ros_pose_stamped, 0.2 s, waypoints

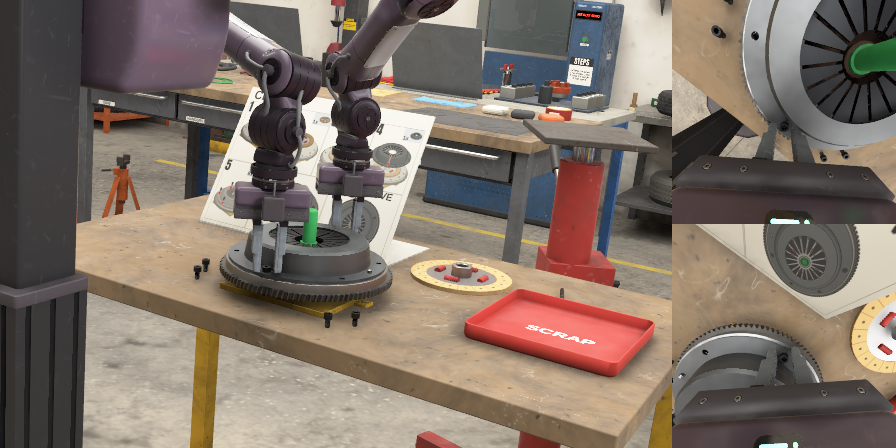R 532 -92 870, 0 0 -100, 63 -78 0, 20. L 290 -102 870, 0 0 -100, 63 -77 0, 20. Base. Camera -870 -909 1296, 83 50 -24, 53 -84 9
right_pose: {position: {x: 0.5319, y: -0.0918, z: 0.8702}, orientation: {x: -0.942, y: -0.335, z: 0.001, w: 0.000}}
right_gripper: {position: 0.0204}
left_pose: {position: {x: 0.2904, y: -0.1021, z: 0.8699}, orientation: {x: 0.942, y: 0.336, z: 0.001, w: 0.001}}
left_gripper: {position: 0.0205}
base: {forward: 0.0000, left: 0.0000, turn_left: 0.000}

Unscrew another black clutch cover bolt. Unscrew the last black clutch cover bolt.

right_pose: {position: {x: 0.5332, y: -0.0935, z: 0.8702}, orientation: {x: -0.985, y: -0.171, z: -0.002, w: -0.001}}
right_gripper: {position: 0.0264}
left_pose: {position: {x: 0.2887, y: -0.1009, z: 0.8702}, orientation: {x: 0.985, y: 0.171, z: 0.000, w: 0.000}}
left_gripper: {position: 0.0265}
